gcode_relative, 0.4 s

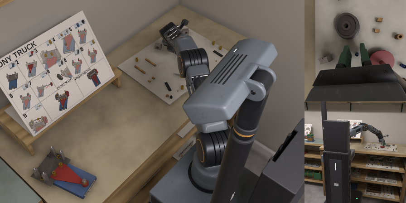R 584 -464 44, 14 -51 -85, -97 -26 0, 26. Base. Camera -205 616 1186, 43 -49 -76, -75 -66 0

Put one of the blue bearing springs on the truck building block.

G91 G1 X-0.1 Y0.0 Z-5.4
